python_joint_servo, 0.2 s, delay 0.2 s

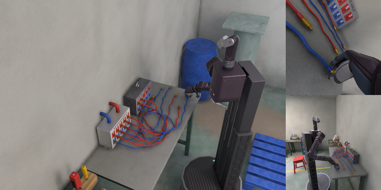R joints -44 5 37 112 10 -36 0, 151 -437 22, -9 -31 -95, 89 -45 6, 12, tips 12 25 104, 20 48 106, 5 51 105, -8 34 53, -17 33 48. Torso joints 815. Base. Camera 683 1366 1508, -6 -78 -62, -99 10 -3
arm.servo_j([-0.776, 0.085, 0.640, 1.954, 0.175, -0.621, -0.006])
arm.gripper.move(0.012)
arm.move_thumb(0.012, 0.025, 0.104)
arm.move_index(0.020, 0.048, 0.106)
arm.move_middle(0.005, 0.051, 0.105)
arm.move_ring(-0.008, 0.034, 0.053)
arm.move_little(-0.017, 0.033, 0.048)
torso.move(0.815)
base.move(0.000, 0.000, 0.000)

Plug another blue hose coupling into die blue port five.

arm.servo_j([-0.887, 0.363, 0.577, 1.965, 0.390, -0.574, -0.076])
arm.gripper.move(0.000)
arm.move_thumb(0.015, 0.042, 0.098)
arm.move_index(0.018, 0.037, 0.102)
arm.move_middle(0.004, 0.044, 0.102)
arm.move_ring(-0.008, 0.034, 0.050)
arm.move_little(-0.017, 0.033, 0.044)
